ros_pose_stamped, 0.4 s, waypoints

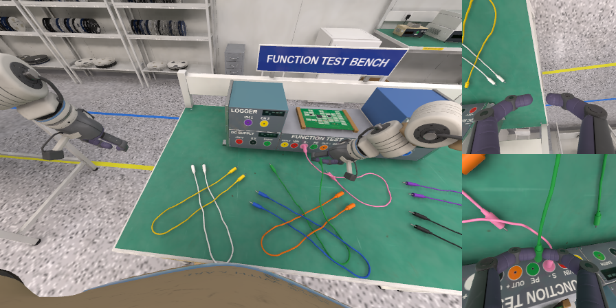R 486 -286 912, 38 23 -89, -3 97 24, 7, tips 0 -12 129, 0 11 130. L 366 371 1044, 29 -3 -96, 10 99 0, 19, tips 0 18 130, 0 -17 130. Base. Camera 96 7 1381, 64 6 -77, 10 -99 0
right_pose: {position: {x: 0.4864, y: -0.2862, z: 0.9118}, orientation: {x: 0.011, y: 0.973, z: 0.123, w: 0.196}}
right_gripper: {position: 0.0070}
right_thumb: {thumb_x: 0.0000, thumb_y: -0.0124, thumb_z: 0.1292}
right_index: {index_x: 0.0000, index_y: 0.0112, index_z: 0.1300}
left_pose: {position: {x: 0.3665, y: 0.3707, z: 1.0436}, orientation: {x: 0.050, y: 0.988, z: -0.009, w: 0.147}}
left_gripper: {position: 0.0186}
left_thumb: {thumb_x: 0.0000, thumb_y: 0.0182, thumb_z: 0.1299}
left_index: {index_x: 0.0000, index_y: -0.0170, index_z: 0.1304}
base: {forward: 0.0000, left: 0.0000, turn_left: 0.000}

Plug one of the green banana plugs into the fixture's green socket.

right_pose: {position: {x: 0.4957, y: -0.2898, z: 0.8969}, orientation: {x: 0.014, y: 0.973, z: 0.122, w: 0.195}}
right_gripper: {position: 0.0000}
right_thumb: {thumb_x: 0.0000, thumb_y: -0.0033, thumb_z: 0.1232}
right_index: {index_x: 0.0000, index_y: -0.0017, index_z: 0.1220}
left_pose: {position: {x: 0.3663, y: 0.3709, z: 1.0436}, orientation: {x: 0.050, y: 0.988, z: -0.009, w: 0.147}}
left_gripper: {position: 0.0185}
left_thumb: {thumb_x: 0.0000, thumb_y: 0.0179, thumb_z: 0.1297}
left_index: {index_x: 0.0000, index_y: -0.0173, index_z: 0.1306}
base: {forward: 0.0002, left: 0.0000, turn_left: 0.000}
